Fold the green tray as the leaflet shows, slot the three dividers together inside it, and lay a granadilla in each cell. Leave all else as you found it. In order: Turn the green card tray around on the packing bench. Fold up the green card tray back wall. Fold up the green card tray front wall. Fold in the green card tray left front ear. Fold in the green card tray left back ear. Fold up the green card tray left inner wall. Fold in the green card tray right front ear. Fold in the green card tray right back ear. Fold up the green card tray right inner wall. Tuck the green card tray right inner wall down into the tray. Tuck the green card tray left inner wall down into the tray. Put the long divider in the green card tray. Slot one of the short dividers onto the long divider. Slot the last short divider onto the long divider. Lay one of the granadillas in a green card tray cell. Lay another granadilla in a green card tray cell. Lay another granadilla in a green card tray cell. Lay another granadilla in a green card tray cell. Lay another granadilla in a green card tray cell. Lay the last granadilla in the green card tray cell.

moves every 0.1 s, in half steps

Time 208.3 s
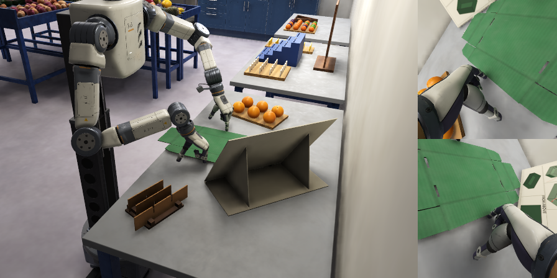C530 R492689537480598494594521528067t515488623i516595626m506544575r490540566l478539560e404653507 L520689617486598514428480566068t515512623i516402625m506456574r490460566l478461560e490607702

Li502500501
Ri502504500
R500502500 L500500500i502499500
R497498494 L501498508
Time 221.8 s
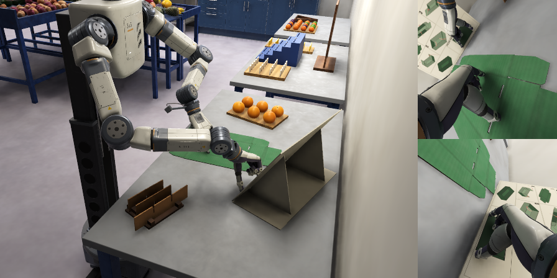C530 R544687502530591473566500575067t512492623i515604624m506544575r490540566l478539560e436634489 L499692571511599508447499585073t514512622i515392623m506456574r490460566l478461560e495627669

Rt501501500 Li502501500
Ri500501500
Rt501501500
Rt501501501
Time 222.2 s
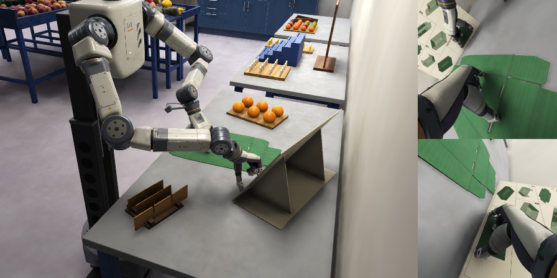C530 R544687502531591473566500575068t514493623i515606624m506544575r490540566l478539560e436634489 L499692571511599508447499585074t514513622i515392623m506456574r490460566l478461560e495627669

Rt501501501
Rt501500501
Rt501500500
R506504499500498500500
R509504495500496500500t500499499
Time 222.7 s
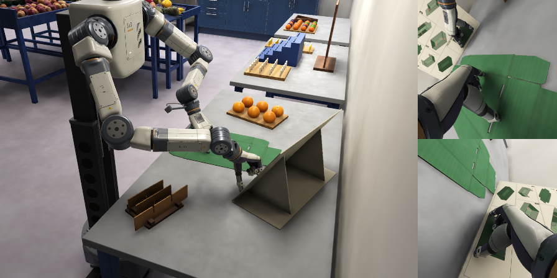C530 R544687502531591473566500575068t516492624i515606624m506544575r490540566l478539560e436634489 L499692571511599508447499585074t514513622i515392623m506456574r490460566l478461560e495627669

R511502493500494500500t499497499
R513504490500492500500t498497499
R513504488500492500500
R515504488500492500500t496500500
